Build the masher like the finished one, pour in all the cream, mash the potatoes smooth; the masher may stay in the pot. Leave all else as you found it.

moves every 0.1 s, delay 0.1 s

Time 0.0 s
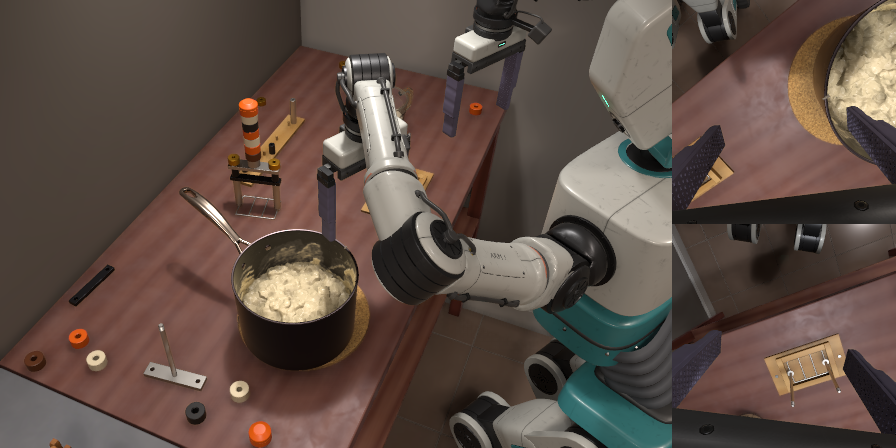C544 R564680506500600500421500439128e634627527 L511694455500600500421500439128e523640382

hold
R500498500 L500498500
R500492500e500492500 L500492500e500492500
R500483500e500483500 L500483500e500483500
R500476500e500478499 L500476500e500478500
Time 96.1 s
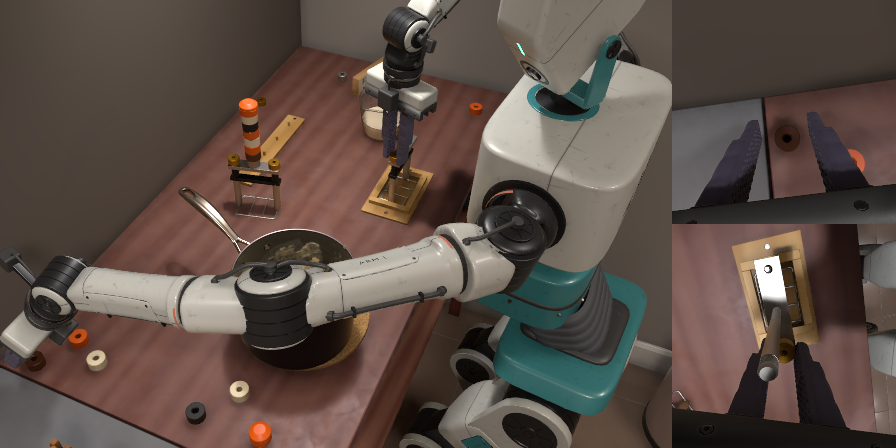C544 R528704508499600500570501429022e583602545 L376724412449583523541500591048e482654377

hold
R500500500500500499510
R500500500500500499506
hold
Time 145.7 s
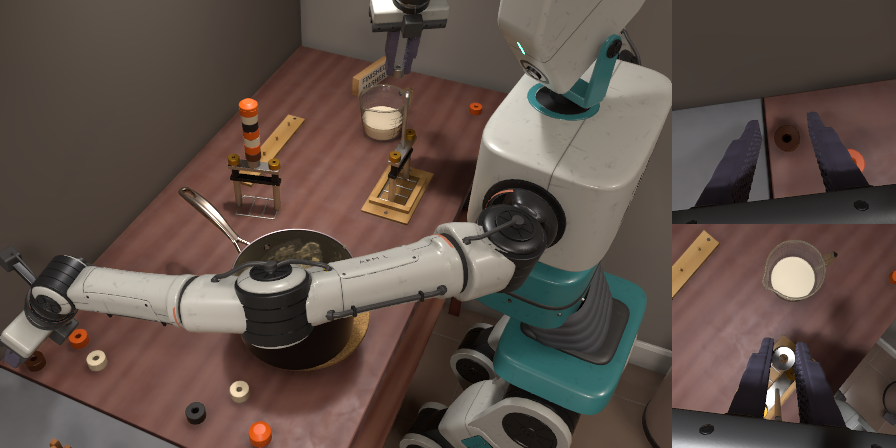C544 R530671533496595532599500513022e594604556 L376724412449583522540500591048e482654377

R506490478
R503495490
hold
hold
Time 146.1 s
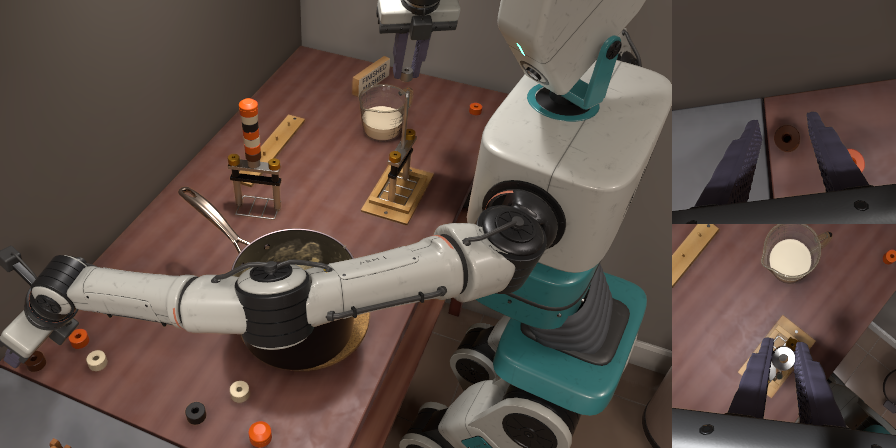C544 R532668525496595531599500511022e594600550 L376724412449583523541500591048e482654377

hold
hold
R500502492
R501504485
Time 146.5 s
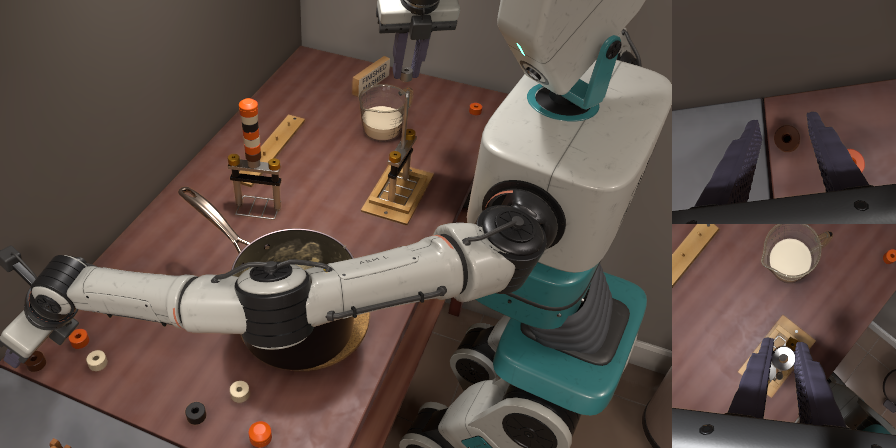C544 R532668525496595531599500511022e594600550 L376724412449583523541500591048e482654377

R502506485
R502507489
R501509495
R500511498
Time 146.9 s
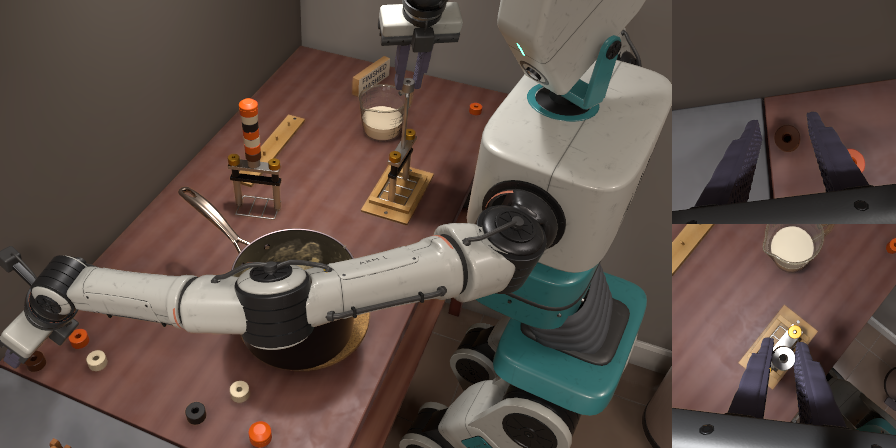C544 R533671519496595531599500511022e592599547 L376724412449583522541500591048e482654377

R499518500
R500528500
R500538500
R500544500 L500502500
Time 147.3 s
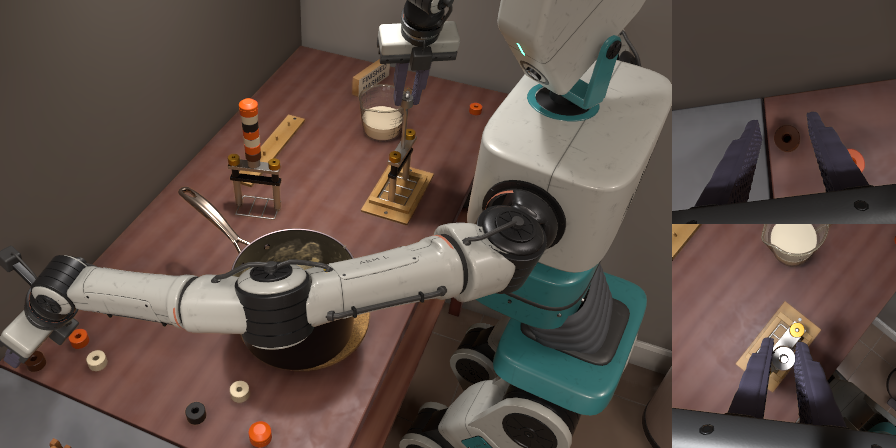C544 R533681519496595531599500511022e589601548 L376724412449583523541500591048e482654377

R500546500 L500508500
R500543500 L500515500
R500533500 L500519500
R500522500 L500517500
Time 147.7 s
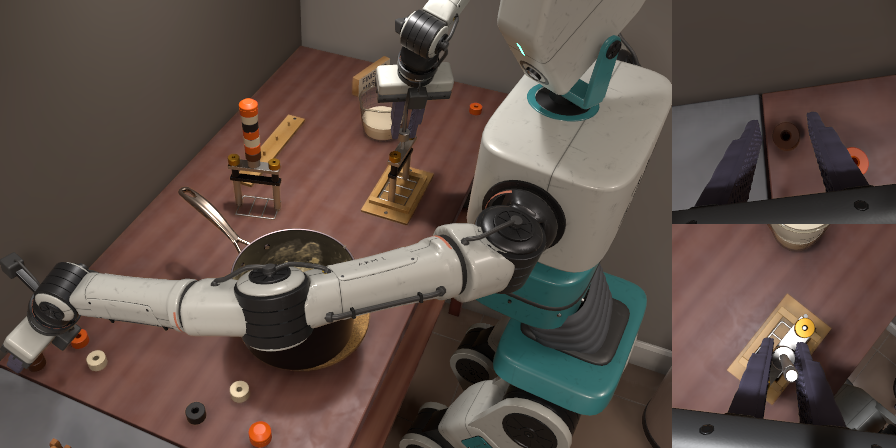C544 R533700519497595531599500511022e582606550 L376729412449583523541500591048e482656377

R500510500 L500510500
R500503500
hold
R500500500500500500511 L500500500500500500460
